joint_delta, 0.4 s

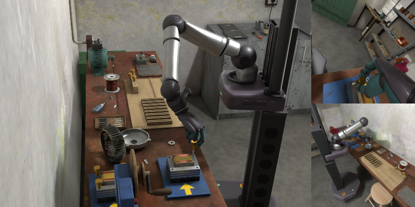R joints 1 67 63 101 -27 49 -86, 284 343 145, 0 0 -100, -86 51 0, 18, tips 15 29 125, 24 61 125, 7 63 125, -10 42 58, -22 42 52. Torso joints 735. Base. Camera 387 1650 994, 4 -89 -46, -100 -5 2

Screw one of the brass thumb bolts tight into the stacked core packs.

R501499501501500500500485t501507498i499497499m500497499r500500501l501499501 B500500500
